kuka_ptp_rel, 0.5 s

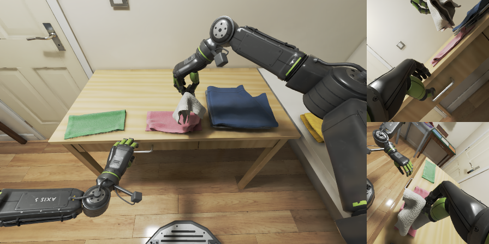R joints 92 21 -81 70 113 -71 -42, 538 -3 1003, 0 1 -100, 2 100 1, 4, tips 15 28 124, 21 48 125, 3 48 125, -13 47 122, -28 49 109. L joints 45 63 -103 129 -47 -69 103, 411 202 804, 65 0 -76, -75 21 -63, 34, tips 15 -22 124, 21 -71 125, 4 -71 125, -13 -72 122, -27 -74 109. Torso joints 380. Base. Head 0 49. Camera 101 2 1346, 66 0 -75, 0 -100 0

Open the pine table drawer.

R: GRIP(0.0)
L: PTP_REL {A1 -11.57, A2 -10.84, A3 -0.43, A4 -19.50, A5 -24.20, A6 -12.74, A7 18.36}
L: GRIP(33.9)
